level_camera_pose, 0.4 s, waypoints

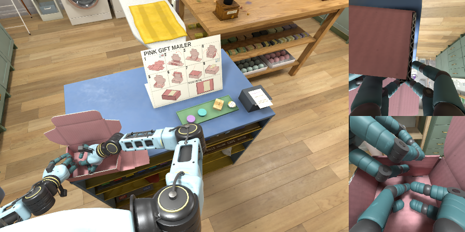R -392 805 293, -80 59 -13, -19 -3 98, 0, tips 1 0 132, 19 13 106, -19 13 105, -19 -13 105. L -440 767 288, -14 57 81, -97 9 -23, 12, tips 18 17 128, 19 -11 127, -19 -9 131, -19 0 129. Base. Camera 1627, 2 83 56, 100 -2 0
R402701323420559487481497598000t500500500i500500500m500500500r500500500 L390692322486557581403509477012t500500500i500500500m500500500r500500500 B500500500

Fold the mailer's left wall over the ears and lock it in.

R402698324413546483480500598000t499500500i500501501m500501500 L390694322487560579403509477000i500510495m500507497r500494499
